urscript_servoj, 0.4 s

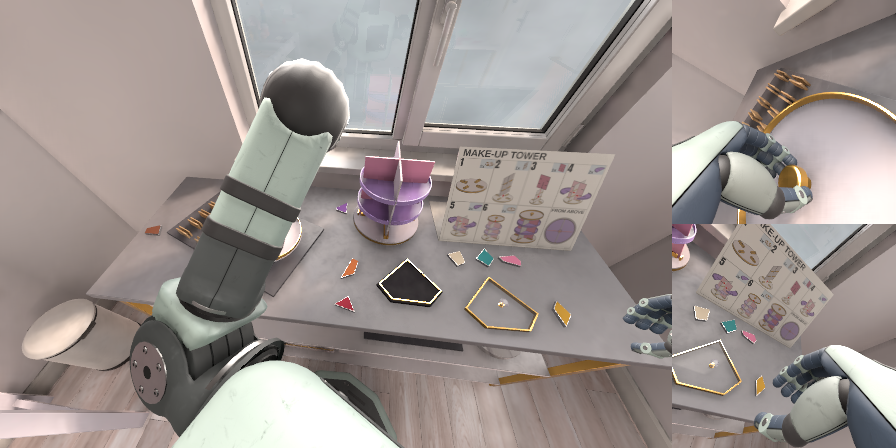R joints 155 60 59 129 76 -6 -24, 429 -264 278, 1 0 -100, 100 0 1, 29, tips 13 19 104, 18 60 105, 3 61 105, -10 62 103. L joints 135 -4 -34 128 8 0 68, 354 460 94, -1 0 -100, -3 -100 0, 21, tips 12 -21 105, 17 -54 105, 3 -55 105, -10 -63 102. Torso joints 673. Base. Head 34 50. Camera 117 43 621, 53 36 -77, 56 -83 0
servoj([2.7101, 1.0515, 1.0308, 2.2483, 1.3338, -0.1126, -0.4235]) # right
rq_move(162) # right
set_thumb([0.013, 0.019, 0.104]) # right
set_index([0.018, 0.060, 0.105]) # right
set_middle([0.003, 0.061, 0.105]) # right
set_ring([-0.010, 0.062, 0.103]) # right
servoj([2.3558, -0.0773, -0.5852, 2.2296, 0.1459, 0.0070, 1.1910]) # left
rq_move(189) # left
set_thumb([0.012, -0.021, 0.105]) # left
set_index([0.017, -0.054, 0.105]) # left
set_middle([0.003, -0.055, 0.105]) # left
set_ring([-0.010, -0.063, 0.102]) # left
set_torso([0.673])
set_base([0.000, 0.000, 0.0000])
set_head([0.5981, 0.8722])

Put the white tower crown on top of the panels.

servoj([2.7091, 1.0519, 1.0302, 2.2475, 1.3330, -0.1119, -0.4244]) # right
set_thumb([0.013, 0.018, 0.104]) # right
set_middle([0.003, 0.061, 0.106]) # right
set_ring([-0.010, 0.062, 0.102]) # right
servoj([2.4287, -0.1008, -0.6052, 2.2386, 0.1383, -0.0537, 1.1485]) # left
rq_move(235) # left
set_thumb([0.013, -0.041, 0.099]) # left
set_index([0.017, -0.047, 0.103]) # left
set_middle([0.004, -0.042, 0.099]) # left
set_base([0.000, 0.000, 0.0002])
